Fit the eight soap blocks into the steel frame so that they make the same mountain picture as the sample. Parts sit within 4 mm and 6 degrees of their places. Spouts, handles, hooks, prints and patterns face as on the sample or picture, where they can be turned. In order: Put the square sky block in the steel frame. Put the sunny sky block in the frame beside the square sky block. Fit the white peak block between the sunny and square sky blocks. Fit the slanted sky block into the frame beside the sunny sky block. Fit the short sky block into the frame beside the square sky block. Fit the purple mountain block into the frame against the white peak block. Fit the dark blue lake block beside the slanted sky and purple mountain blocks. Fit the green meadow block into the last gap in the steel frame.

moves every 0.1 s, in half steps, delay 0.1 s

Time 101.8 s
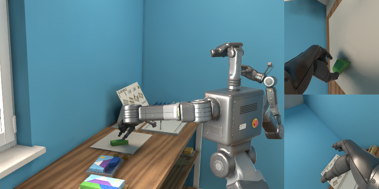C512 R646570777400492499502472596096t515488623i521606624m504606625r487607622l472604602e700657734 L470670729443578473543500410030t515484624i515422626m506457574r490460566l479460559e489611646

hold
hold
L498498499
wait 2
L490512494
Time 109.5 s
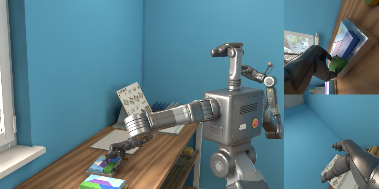C512 R646570776400492499502471596096t515488623i521606624m504606625r487607622l472604602e700657734 L464673635468575442595523477021t516479624i515430625m506455563r490457556l478458551e496607587

L499490502t500502500i500498500
L499474502t500507500i500492500m500501505r500502503l500500502
L499454502t500511500i500488500m500500506r500502506l500501503
L504432502t500509500m500500506r500501505l501502506
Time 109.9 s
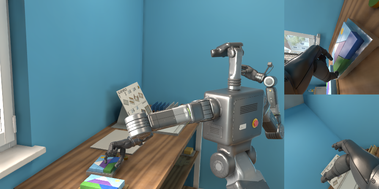C512 R646570776400492499502471596096t515488623i521606624m504606625r487607622l472604602e700657734 L464670635468575442595524477028t516483624i515425626m506456565r490459557l478458552e497607586

L510422502i500494500m500500506r500500503l500501504
L528434501m500501505r500500502l500500503
L540454502r500500502l500500502
L544478503t499500500m500500502r500500502
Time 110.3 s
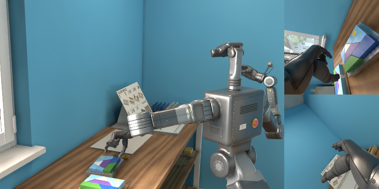C512 R646570776400492499502471596096t515488623i521606624m504606625r487607622l472604602e700657734 L467657635467575442594524477039t516490624i515417626m506457573r490459562l478460557e499604582

L535492504r500500502
L521500502r500500502l501500501
L508500501r500500502
Ll500501501
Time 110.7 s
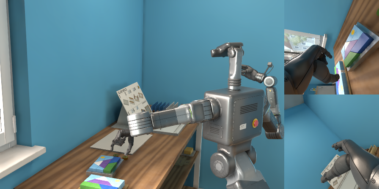C512 R646570776400492499502471596096t515488623i521606624m504606625r487607622l472604602e700657734 L474655635467575442594524477039t515490624i515417626m506456574r490459565l479460559e499604583

Ll500501501
hold
hold
hold
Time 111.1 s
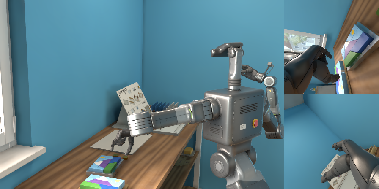C512 R646570776400492499502471596096t515488623i521606624m504606625r487607622l472604602e700657734 L474655635468575442595524477039t515490624i515417626m506456574r490459566l479461560e499604583

hold
hold
hold
hold
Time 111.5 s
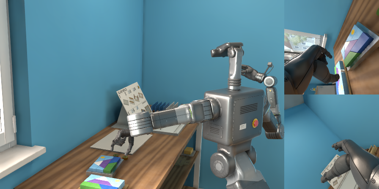C512 R646570776400492499502471596096t515488623i521606624m504606625r487607622l472604602e700657734 L474655635468575442595524477039t515490624i515417626m506456574r490459566l479461560e499604583

done
